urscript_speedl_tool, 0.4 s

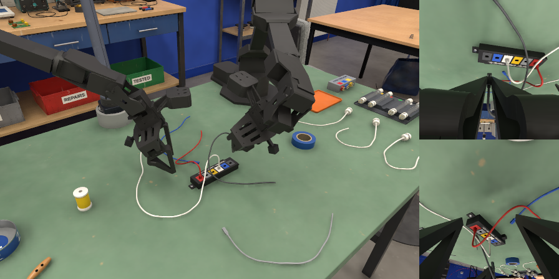R -79 415 534, 46 89 4, -17 5 98, 66. L 64 389 555, -43 79 43, -71 -1 -70, 5. Camera 1268, 1 56 83, 100 -1 0

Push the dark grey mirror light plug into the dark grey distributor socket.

speedl(in_tool([0.000, 0.000, 0.000, 0.00, 0.00, 0.00]), a=5) # right
rq_move(1) # right
speedl(in_tool([0.017, -0.004, 0.067, 0.03, -0.01, 0.35]), a=5) # left
rq_move(255) # left
